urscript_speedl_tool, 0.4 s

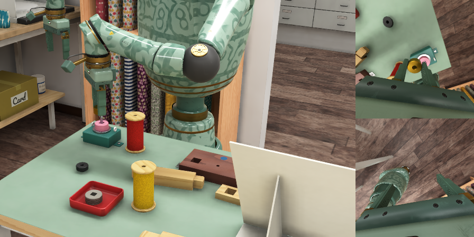R -408 493 1685, 0 100 0, -63 0 77, 110. L -197 514 1229, 0 100 0, -42 0 91, 34. Base. Camera 1432, 1 40 92, 100 -3 0

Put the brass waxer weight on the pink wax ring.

speedl(in_tool([0.000, 0.000, 0.000, 0.00, 0.00, 0.00]), a=5) # right
rq_move(0) # right
speedl(in_tool([-0.034, 0.077, 0.015, 0.00, -0.01, -0.49]), a=5) # left
rq_move(183) # left
set_base([0.000, 0.000, 0.000])
